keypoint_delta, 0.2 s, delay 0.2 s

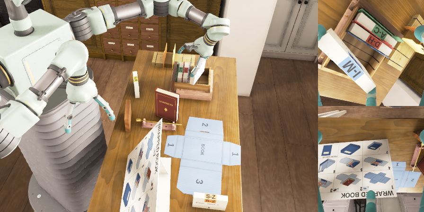R -236 750 686, 0 100 0, 61 0 79, 142, tips 0 -82 147, 71 41 147, -71 41 147. L 153 904 1157, -39 90 21, -78 -44 45, 135, tips 0 74 147, 66 -38 146, -66 -37 146. Base. Camera 1098, 0 72 69, 100 0 0

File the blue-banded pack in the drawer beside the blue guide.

R500500500 L499500551483506414490494514t500500500i483502503m516502503 B500500500
